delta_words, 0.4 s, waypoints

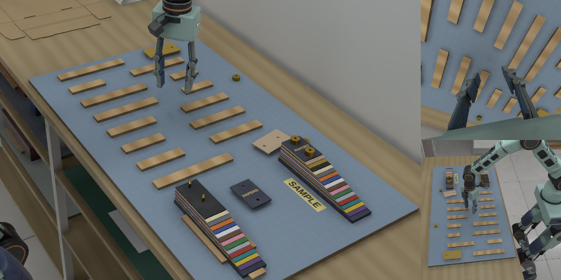R -40 790 1282, -1 100 0, -96 -1 27, 55. Base. Camera 894, 3 60 80, 100 -5 0

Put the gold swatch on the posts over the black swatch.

R left 27 away 139 cw 20 B500500500
